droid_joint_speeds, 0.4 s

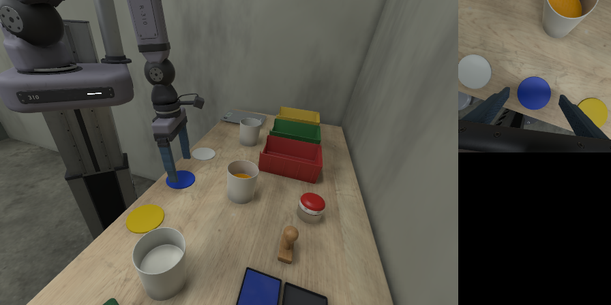R joints -58 40 134 -8 0 10, 224 267 895, 6 10 -99, 84 -55 0, 112. Torso joints 942. Camera 750 161 1268, -76 39 -52, 43 90 5

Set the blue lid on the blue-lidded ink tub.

[0.00, 0.06, -0.02, 0.09, -0.04, -0.12, 0.12, 0.000]
